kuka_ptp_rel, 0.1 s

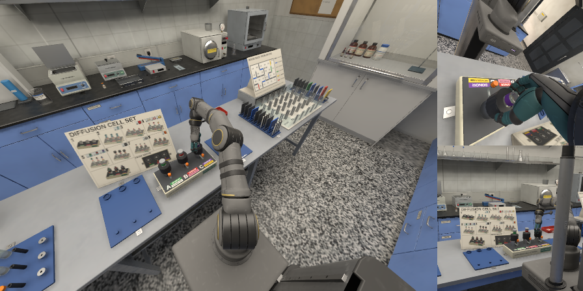R joints 38 62 40 49 -11 107 -138, 489 -125 125, 0 0 -100, -65 76 0, 47, tips 12 10 105, 18 70 105, 3 69 105. Torso joints 575. Base. Camera 3 109 697, 54 -42 -73, -61 -79 0

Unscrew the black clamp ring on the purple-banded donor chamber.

PTP_REL {A1 1.76, A2 -1.29, A3 0.06, A4 2.59, A5 2.14, A6 -2.94, A7 3.70}
GRIP(48.4)
